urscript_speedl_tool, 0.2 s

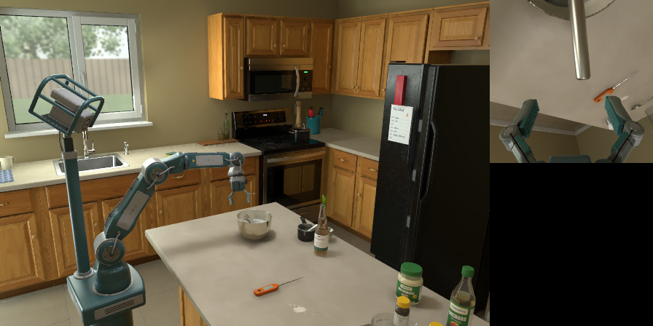R -19 634 1599, 13 94 -30, 95 -20 -23, 70. Base. Camera 1762, 0 27 96, 100 0 0

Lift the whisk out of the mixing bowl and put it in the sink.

speedl(in_tool([0.123, 0.027, -0.011, -0.13, -0.13, -0.28]), a=5)
rq_move(1)
set_base([0.000, 0.000, 0.00])
